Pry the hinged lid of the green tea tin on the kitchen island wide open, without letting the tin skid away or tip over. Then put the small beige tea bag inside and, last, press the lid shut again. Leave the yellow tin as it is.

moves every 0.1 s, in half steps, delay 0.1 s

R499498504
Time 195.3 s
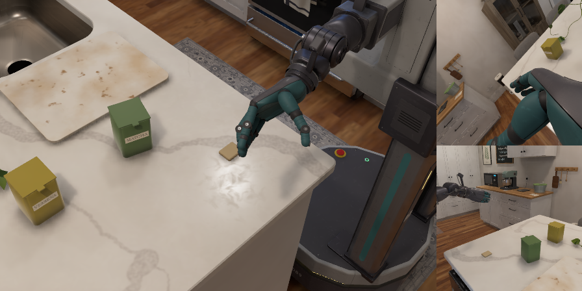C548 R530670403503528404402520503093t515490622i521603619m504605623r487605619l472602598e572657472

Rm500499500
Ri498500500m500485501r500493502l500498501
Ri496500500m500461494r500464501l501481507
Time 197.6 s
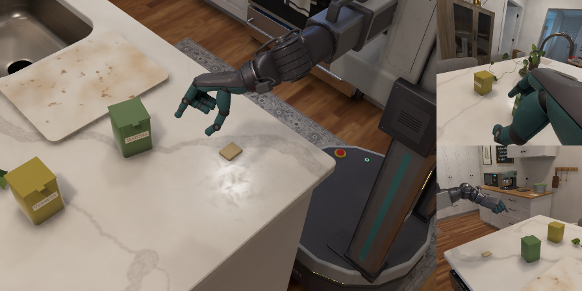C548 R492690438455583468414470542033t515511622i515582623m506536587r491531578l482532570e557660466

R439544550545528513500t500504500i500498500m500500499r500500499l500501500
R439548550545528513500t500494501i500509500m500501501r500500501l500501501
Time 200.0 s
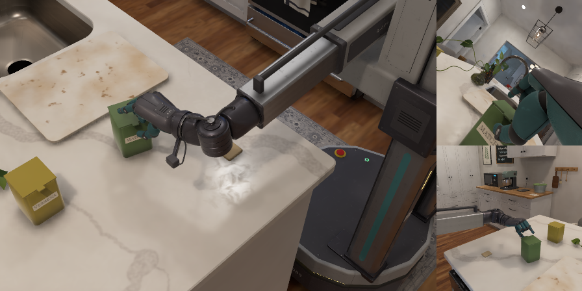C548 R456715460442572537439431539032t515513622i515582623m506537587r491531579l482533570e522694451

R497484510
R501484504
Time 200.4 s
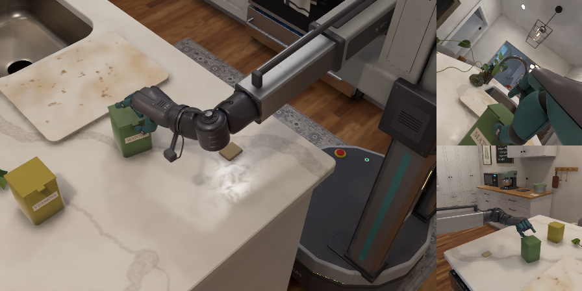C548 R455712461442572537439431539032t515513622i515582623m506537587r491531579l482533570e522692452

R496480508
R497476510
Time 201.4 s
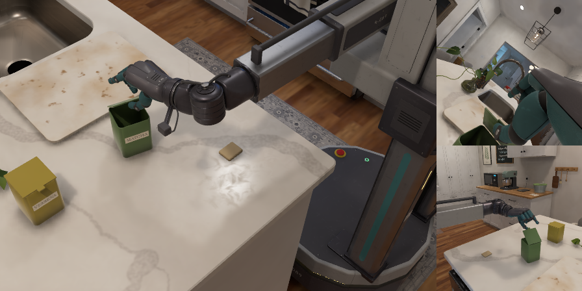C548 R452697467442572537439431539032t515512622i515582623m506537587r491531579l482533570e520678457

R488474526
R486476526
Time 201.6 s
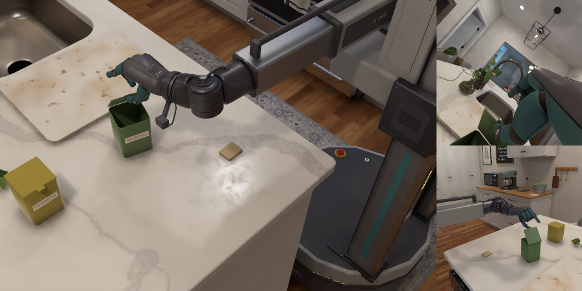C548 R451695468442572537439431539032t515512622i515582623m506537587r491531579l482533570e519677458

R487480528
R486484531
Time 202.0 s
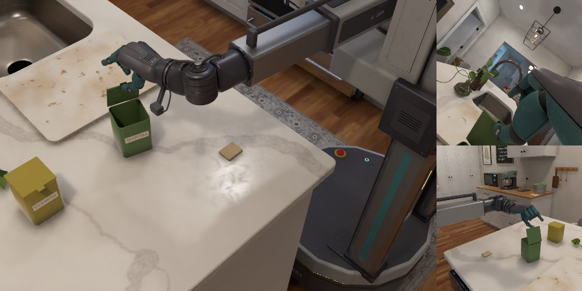C548 R448690475442572537439431539032t515513622i515582623m506537587r491531579l482533570e516673464

R484490533
R484494533
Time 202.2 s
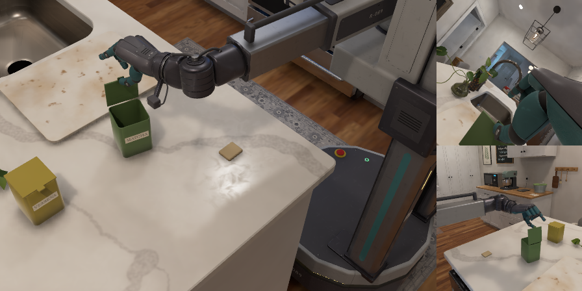C548 R447689477442572537439431539032t515513622i515582623m506537587r491531579l482533570e516672466

R484498531
R490498521
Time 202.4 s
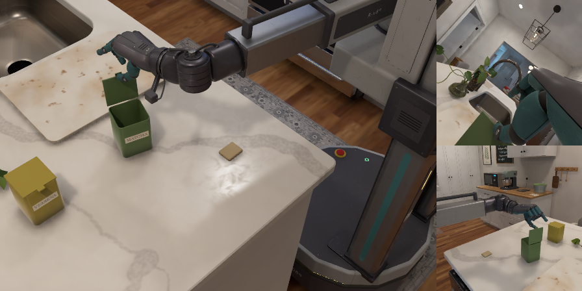C548 R445689480442572537439431539032t515513622i515582623m506537587r491531579l482533570e514672469

R497500510
hold
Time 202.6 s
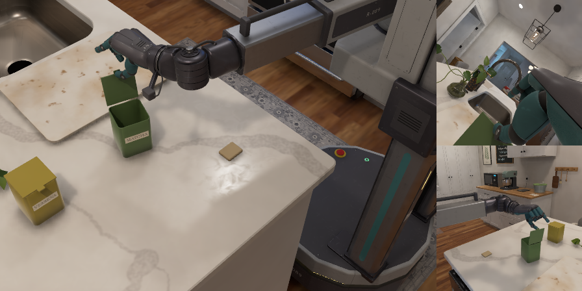C548 R444689482442572537439431539032t515513622i515582623m506537587r491531579l482533570e513672470

hold
R515500488506484494500
R530502472514466486500
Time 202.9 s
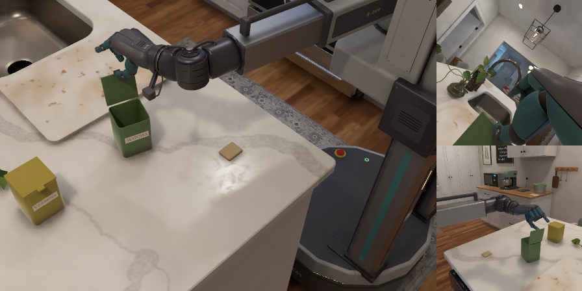C548 R444689482442572537438431538032t515513622i515582623m506537587r491531579l482533570e515672471

R545504465521454482500
R550508467523450481500t500503500i500501500
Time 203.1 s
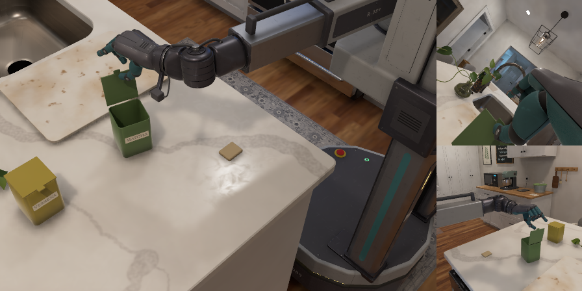C548 R447689479441573534432432528032t515513622i515582623m506537587r491531579l482533570e518671472

R553512470523448481500i500498500
R555516476521446482500t500510499i500494500m500499499r500500498l501500499
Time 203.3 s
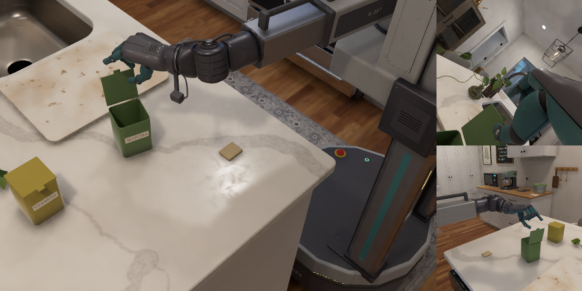C548 R452690475441575530424436509032t515513622i515582623m506537587r491531579l482533570e525671476

R556518479522446484500t499500500i500502500m499500500r500500499l501500500
R556520484522446484500i499500500
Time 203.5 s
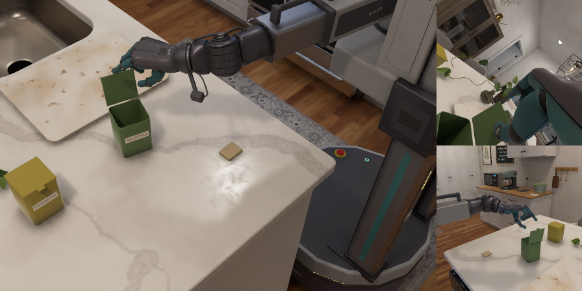C548 R458692471441576525420441489027t515516622i516580623m506536587r491531578l482533570e531670480

R557522486520446486500t500506499i500491500m500500499r500499499l500499500
R557524488520444486500t500498500i499501500m501500500r499500500l500500501
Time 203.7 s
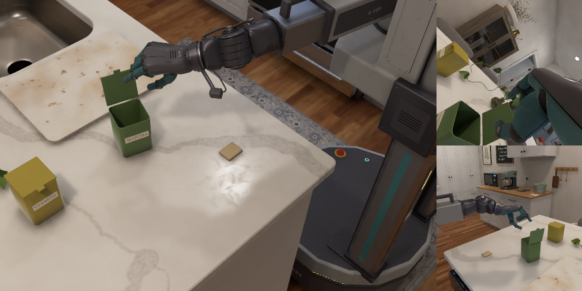C548 R465695468441578519422449464028t515516622i515581623m506536587r492531578l482532570e538670488

R559528491521444488500t500501500i500502500r499500500
R557528494520444491500t500500501i500500499m500500501
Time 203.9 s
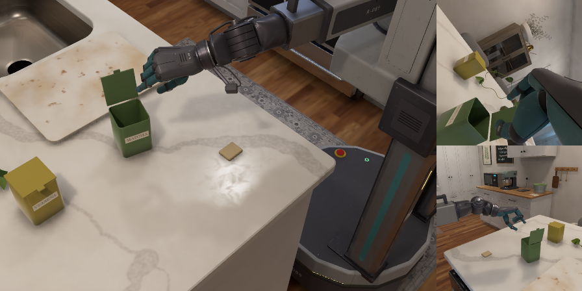C548 R471698467441579514429457445023t515519622i515577623m506536586r491531578l482532570e542670494

R557528494518444491500t500499500i500500499
R556530497519444493500t500497500i500501500r501500500
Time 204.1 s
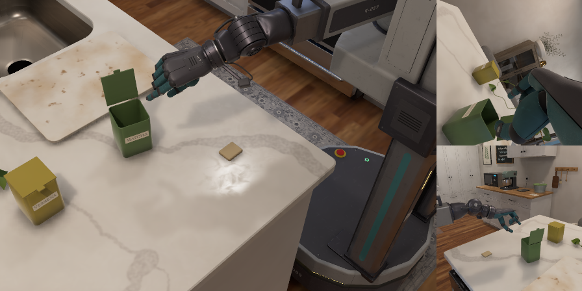C548 R476701466441580510437462433025t515518622i515579623m507536586r491531578l481532570e543670496

R556532497517442494500
R557534498518442496500
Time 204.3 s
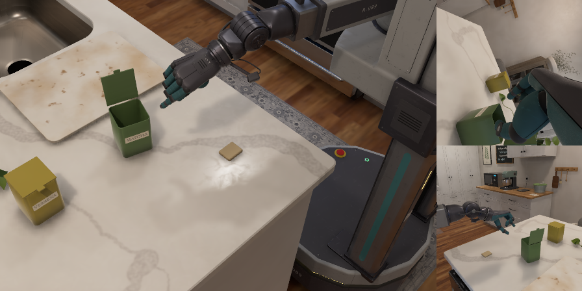C548 R482704465441581505450468419025t515517622i515578623m506536587r491531578l481532570e545671501

R555534499516440498500
R553538500516440498500
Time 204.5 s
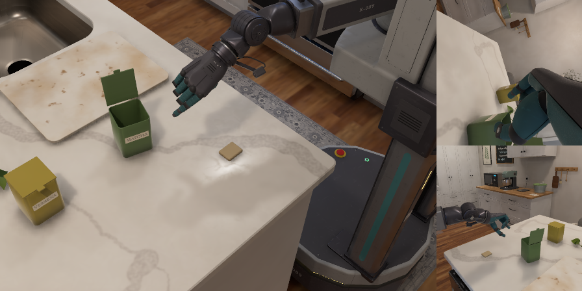C548 R488708464442581498468475409028t515515622i515581623m506536587r492531579l482532571e545672505

R552540502515442499500
R552542502513442500500
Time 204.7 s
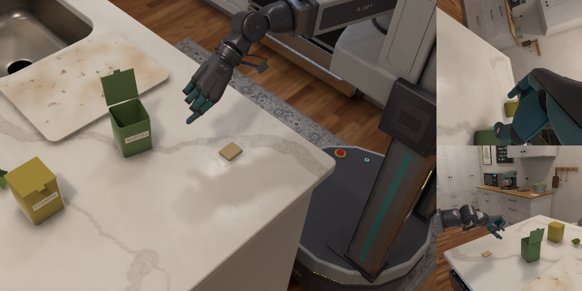C548 R494712464443582491488481403029t515515622i515580623m506536587r492532579l482532571e545674508

R551542505513440502500
R548546504514440503500
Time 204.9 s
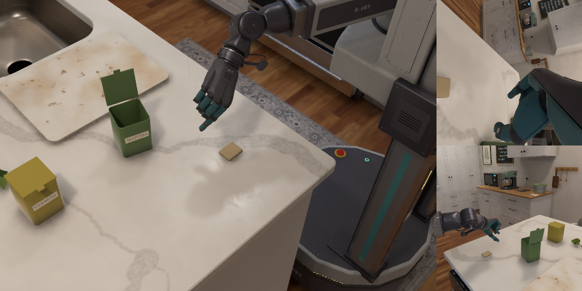C548 R499716463445582484508486401029t515515622i515580623m506536587r492532579l482532571e544676510

R546548504512440504500
R543552506510442505500
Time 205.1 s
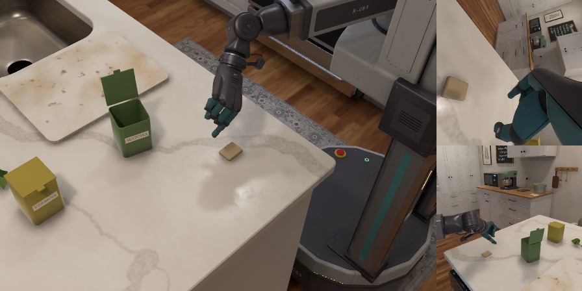C548 R505721463448582477530492405029t515515622i515580623m506536587r492532579l482532571e543679512

R538556505510442505500
R534556505510444505500
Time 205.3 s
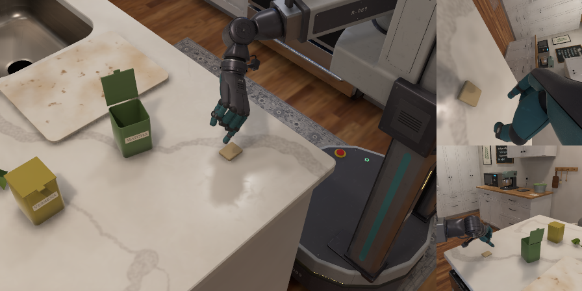C548 R509726463452582469549496413029t515515622i515580623m506536587r492532579l482532571e541682512

R525554504507462502500
R516548503
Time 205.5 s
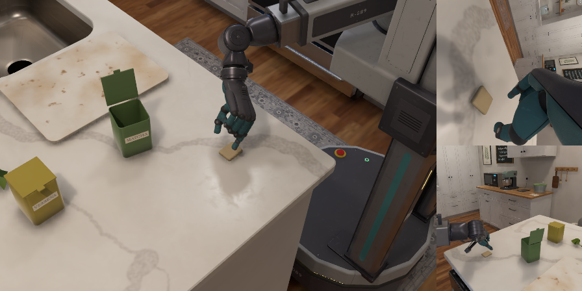C548 R513732463456582463565501424029t515515622i515580623m506536587r492532579l482532571e538686511

R507528502502496499500
R503510503
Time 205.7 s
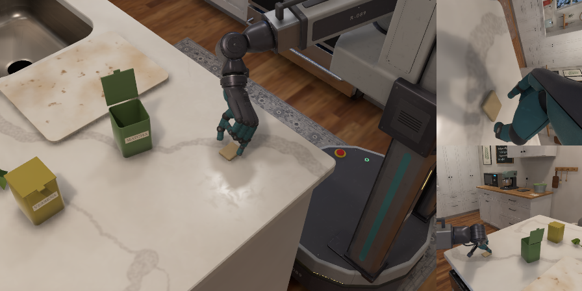C548 R515738463459582461570501429029t515515622i515580623m506536587r492532579l482532571e537690511

hold
hold
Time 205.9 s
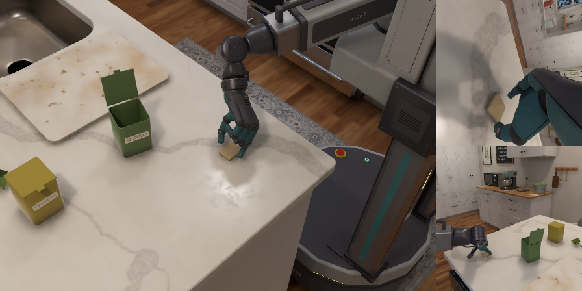C548 R516739463459583461571502429029t515515622i515580623m506536587r492532579l482532571e537691511

hold
R499502504
R500506506499500498500
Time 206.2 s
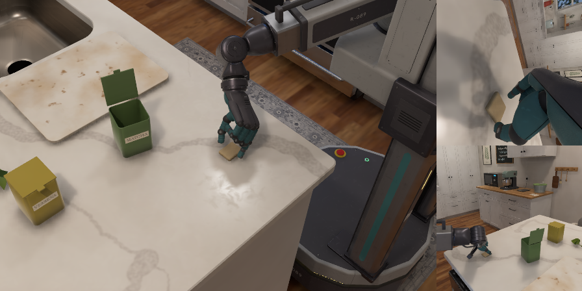C548 R516739463459583461571502429029t515515622i515580623m506536587r492532579l482532571e537691511

R500506506
R500506506
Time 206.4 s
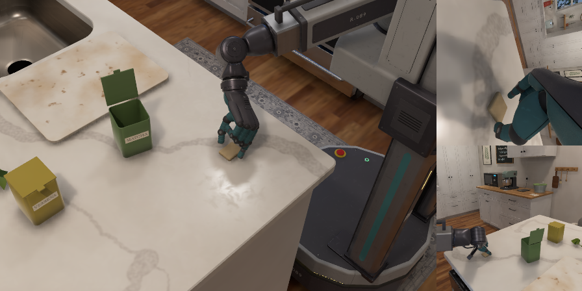C548 R516740464460583461571501429029t515515622i515580623m506536587r492532579l482532571e537692511

R500508506
R499508504
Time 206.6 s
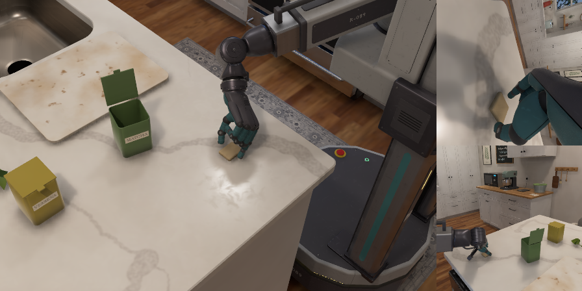C548 R516741464460583461571501429029t515515622i515580623m506536587r492532579l482532571e537692511

R499508504
R501508504
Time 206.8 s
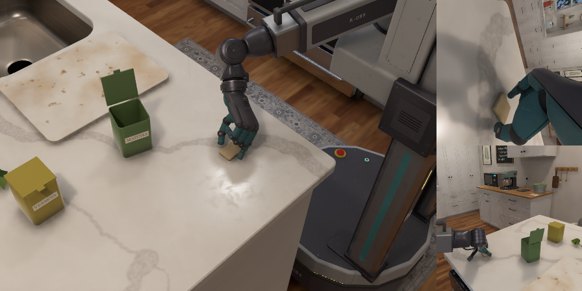C548 R516742464460583461571501429029t515515622i515580623m506536587r492532579l482532571e537693511

R501508502
R499506503
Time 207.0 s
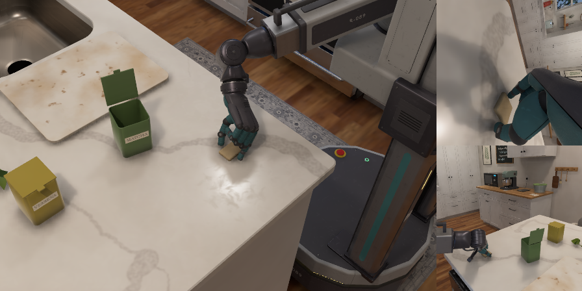C548 R516743464460583461571501429029t514515622i515580623m506536587r492532579l482532571e537694511

R499498503
Rt502500500
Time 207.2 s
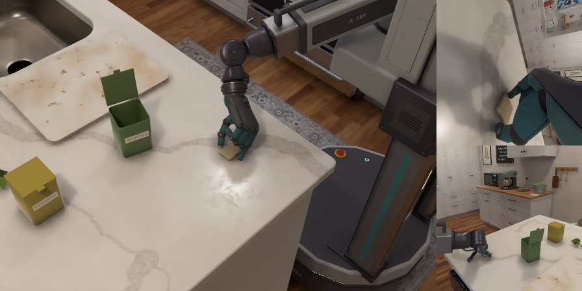C548 R516743464460583461571502429029t514515622i515581623m506536587r492532579l482532571e537694511

hold
hold
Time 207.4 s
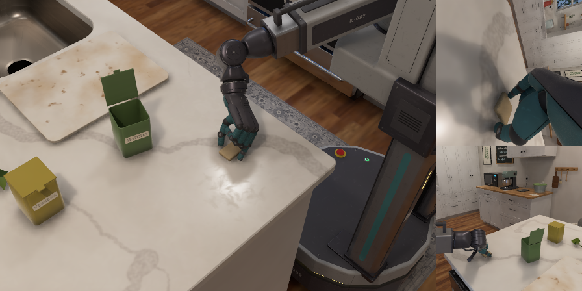C548 R516743464460583461571501429029t515515622i515581623m506536587r492532579l482532571e537694511

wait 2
Rt501501500
R501502502i500503500
Rt501505500i500499500
Rt501508500i500495500
R499502503t501509500i500491500
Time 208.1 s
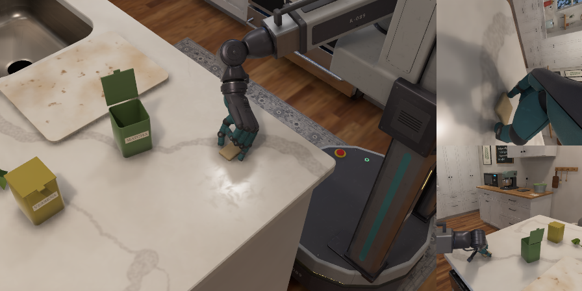C548 R516743464460583461571501429029t514515622i515581623m506536587r492532579l482532571e537694511

Ri500492500
Rt502500500i501500500m500500499r500500499
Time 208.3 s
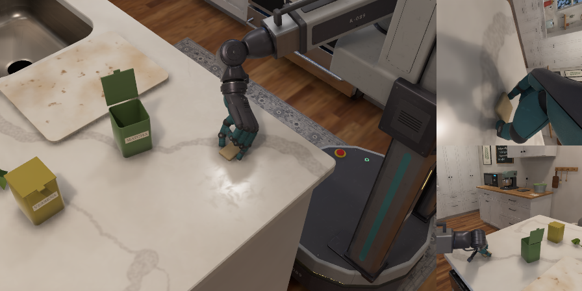C548 R516743464460583461571501429022t513520622i515576623m506536587r492532579l482532571e537694511

Rt503512498i502489499m500499496r500499496l501499497
Rt503520495i502481497m500498496
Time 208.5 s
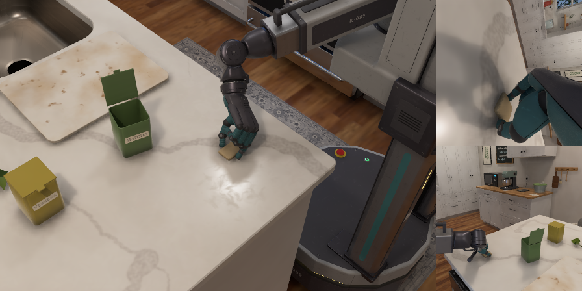C548 R516743464460583461571501429020t513520622i515575623m506536586r492532578l482532570e537694511

Rt503522494i502479496m500498496r500499496l502499496
Rt502516495i502482496m500498496r500499496l502500496
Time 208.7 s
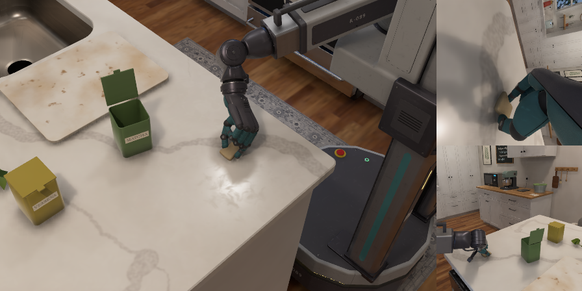C548 R516743464460583461571501429005t515531620i516567622m506535583r492531576l482531568e537694511

R499502503t501507498i501491498m500498496r500499496l502500496
Rt501500501i501498500m500499496r500499496l501499496
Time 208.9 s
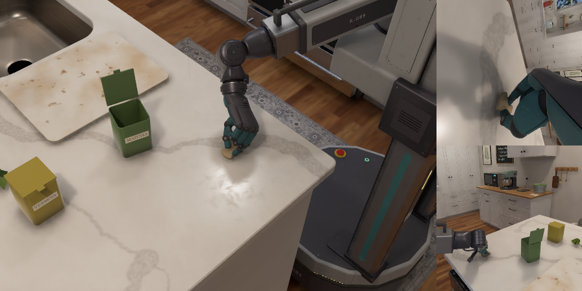C548 R516743464460583461571501429000t515537618i516561621m506534581r492530573l483531564e537694511

Rt501501501i501497500m500499496r500499496l501499496
R499504503t502509497i502490497m500499496r500499496l500499496
Rt502513496i502487497m500499496r500499496
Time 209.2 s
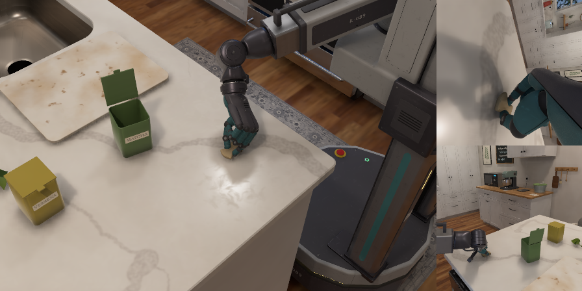C548 R516743464460583461571501429000t515535620i516561622m506533578r492529571l484530562e537694511

Rt502513495i502486496m500499496r500499496l500500498
Rm500499496r500499496l500501498
